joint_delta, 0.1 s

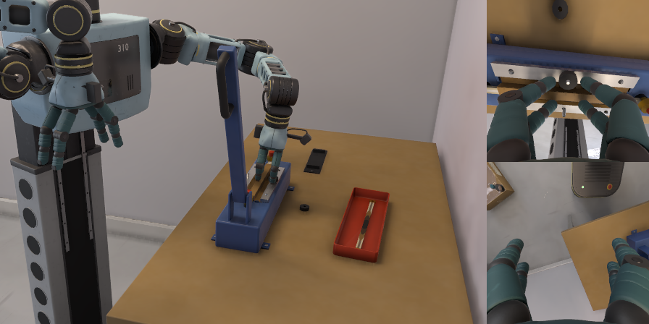R joints -3 119 24 132 -55 84 137, 329 -261 305, 0 0 -100, 0 100 0, 112, tips 19 -66 131, 19 66 131, -19 66 131, -19 -66 131. L joints 63 64 -73 115 -97 90 -16, 400 246 100, -11 -5 -99, 42 -91 0, 31, tips 19 24 131, 19 -23 131, -19 -23 131, -19 23 131. Torso joints 706. Base. Camera 1034 -813 640, -51 77 -38, 82 57 3

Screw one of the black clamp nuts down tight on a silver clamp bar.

L498512501509501456845501t500500500i500500500r500500500
